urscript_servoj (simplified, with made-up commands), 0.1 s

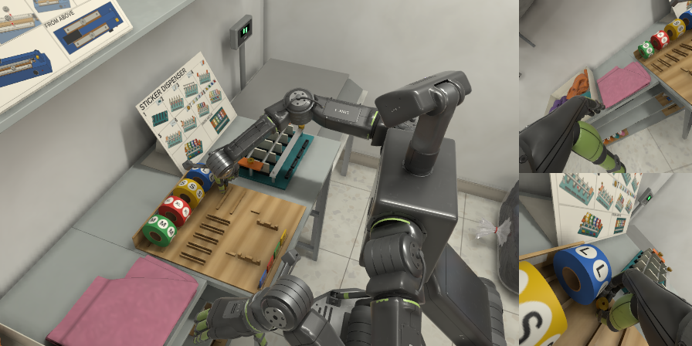R joints 94 9 -115 67 76 -94 134, 574 -130 803, 0 0 -100, 26 -97 0, 17, tips 14 30 124, 25 62 126, 6 61 125, -10 40 61, -21 39 55. L joints 140 107 -99 125 -91 95 -161, 311 440 1019, -1 0 -100, -100 0 1, 96, tips 15 12 123, 21 -106 124, 4 -106 125, -13 -107 122, -28 -104 102. Torso joints 327. Base. Camera 147 783 1792, 23 -70 -68, -95 -31 0
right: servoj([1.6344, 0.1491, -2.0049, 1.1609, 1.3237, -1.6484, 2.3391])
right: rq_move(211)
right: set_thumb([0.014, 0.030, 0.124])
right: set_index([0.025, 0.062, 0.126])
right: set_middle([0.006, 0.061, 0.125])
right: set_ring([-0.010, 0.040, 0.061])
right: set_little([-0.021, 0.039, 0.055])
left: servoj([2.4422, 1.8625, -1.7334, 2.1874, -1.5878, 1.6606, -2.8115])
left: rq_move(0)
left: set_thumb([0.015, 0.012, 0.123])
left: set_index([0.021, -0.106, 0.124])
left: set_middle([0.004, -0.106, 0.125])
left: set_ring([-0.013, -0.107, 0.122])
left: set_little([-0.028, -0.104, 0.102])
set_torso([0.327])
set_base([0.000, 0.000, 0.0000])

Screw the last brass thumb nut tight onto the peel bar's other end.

right: servoj([1.6430, 0.1526, -2.0003, 1.1694, 1.3262, -1.6543, 2.3348])
right: rq_move(250)
right: set_thumb([0.016, 0.041, 0.122])
right: set_index([0.023, 0.054, 0.124])
right: set_middle([0.006, 0.059, 0.124])
right: set_ring([-0.010, 0.040, 0.059])
right: set_little([-0.021, 0.039, 0.054])
set_base([0.000, 0.000, 0.0001])
